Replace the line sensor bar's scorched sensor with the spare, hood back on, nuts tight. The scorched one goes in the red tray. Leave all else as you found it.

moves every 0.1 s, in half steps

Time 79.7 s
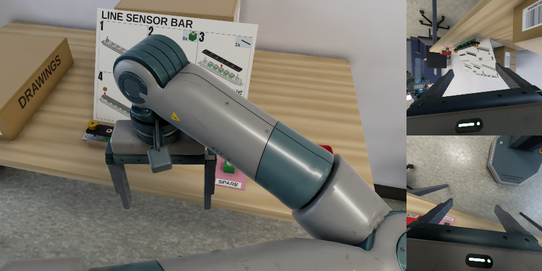C543 R481620337500600500400500501128e546584293 L387607385583531546448515584128e248601341

R498498498500500500460 L498498498500500500460
R499498504500510500460 L502500500498500502460
R501500514502524500460e497492507 L507504503495500505460
R504502535506548499460e500480508 L517508509492498511460
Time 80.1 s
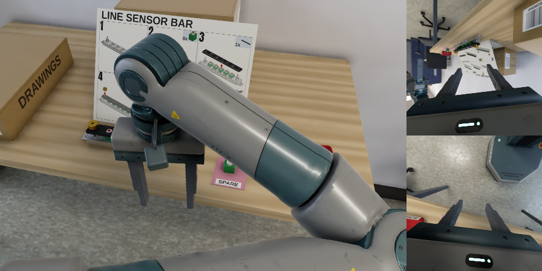C543 R481620339500600500400500509055e545584293 L387607386583533545448515584061e249601342

R506502554511572498474e499472516 L526510515488496518468
R506500568516592499500e495484526 L536514523483494525500
R508498575522602500500 L547516529480492531500
R508496579526606503500e493504529 L555518535477490536500
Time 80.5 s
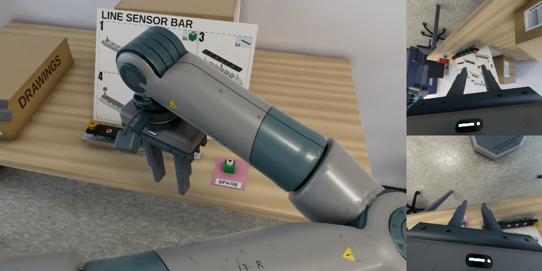C543 R482620350503600509419497558044e545581297 L394610390575549544443516580044e258594353

R510496579528606505500e493502527 L558518537476488540500
R508494579529606509500e491504529 L560516540476486542500
R508492579528604513500 L560516540475484544500
R508492579530604516500 L560516538475484544500
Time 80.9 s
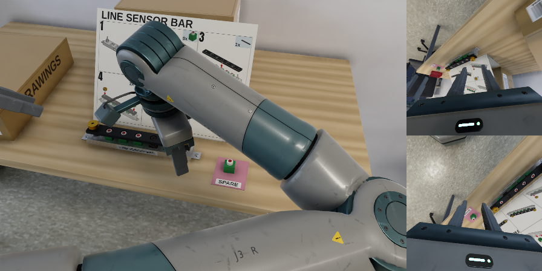C543 R484620364507597521469482593044e543582302 L405614398557572540433512573044e280581368

R508492579529604520500 L558514537477484545500
R506494578529604522500e488508532 L558514537475484544500
R506494578526604525500e487506534 L558514537475484544500
R506496576523602529500 L557516535473484544500
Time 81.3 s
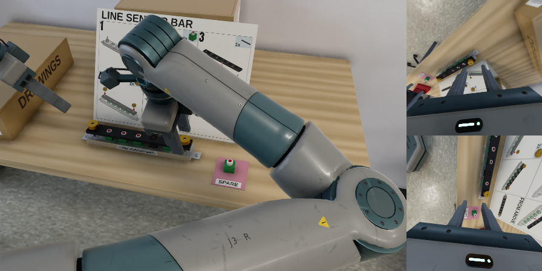C543 R486619378511595530531468589044e541584308 L415617405532589532425503566044e306568376

R506500576518602532500 L555520533472484543500
R504504574512602533500e479508545 L554524528468486541500
R503508572504602535500e476498551 L549532523464488538500
R502516564487600534500e475486556 L538538515464490530500
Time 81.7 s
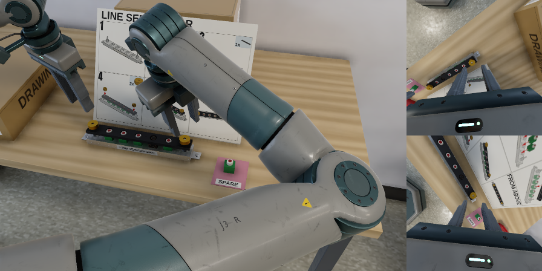C543 R487620389511595530577473558044e537586316 L424621409510598517420497560044e335562376

R500530553469592533500e467482567 L525544507468494520500
R498542534460572527500e468482561 L512542502478496510500
R495548517462546519500e473490548 L504536501487498504500
R495544503473522511500 L500530498
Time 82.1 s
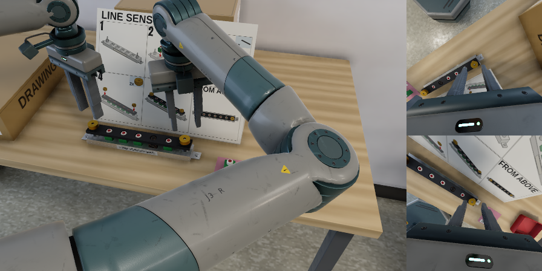C543 R487628397502600504598498519044e532583326 L427629411500600500418500558044e350566374

R496534497487508506500 L498524498498500500500
R498522498 L498518498
R498512498 L498512498
R498506498500500500500 L498508498
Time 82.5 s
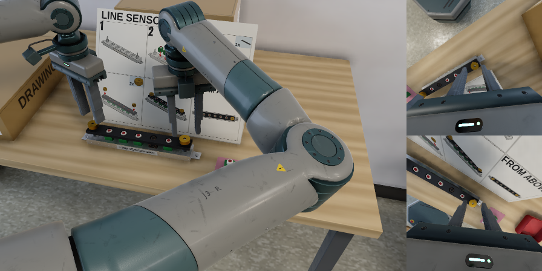C543 R487632397500600500599500517044e531584327 L427632411500600500419500558044e350568374

hold
hold
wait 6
R498496498 L497496495
R496494497 L497494495
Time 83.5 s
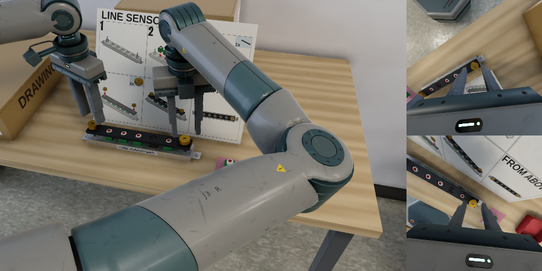C543 R487633397500600500599500517044e531584327 L427633411500600500419500558044e350569374

hold
R496496497 L496496497
hold
hold
R498500498 L496500497
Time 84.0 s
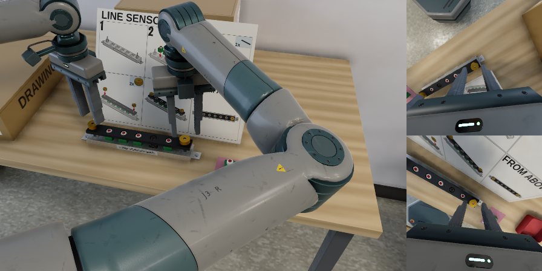C543 R486632397500600500599500517044e531584327 L427632410500600500419500558044e350568374

R494512497 L494514497
R491526494 L491528496
R491534494 L491534496
R494530497 L494530497
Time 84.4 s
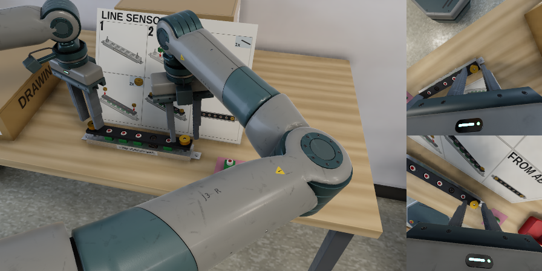C543 R486636396500600500599500517044e531586327 L426636410500600500419500558044e349571374

R496522497 L496522497
R498512498 L498514498
R498506498
L498500498
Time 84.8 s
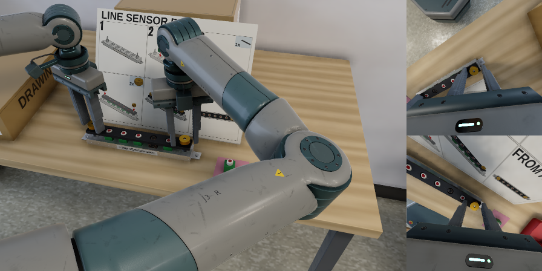C543 R485639396500600500599500517044e531587326 L426640410500600500419500558044e348573374

hold
hold
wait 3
R498496498500500500460 L498498498500500500460
R498496498500500500460 L498498498500500500460
